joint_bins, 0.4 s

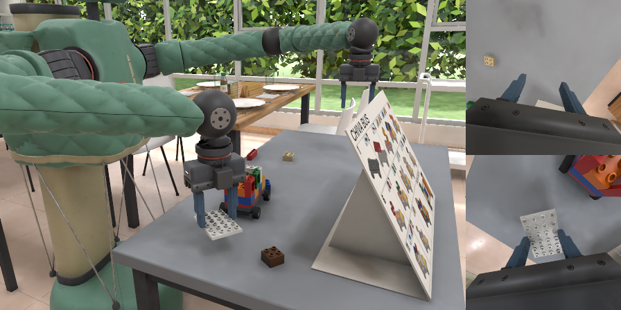R joints 113 76 -119 117 -88 81 86, 640 -473 803, 0 0 -100, 72 70 0, 56. L joints 98 30 -92 82 -84 93 -40, 897 102 926, 0 0 -100, 100 -4 0, 67. Torso joints 493. Base. Camera 874 -1083 1154, -29 90 -32, 95 30 -2

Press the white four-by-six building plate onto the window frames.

143 118 132 133 143 140 197 104 128 128 128 128 128 128 128 156 129 128 128 128
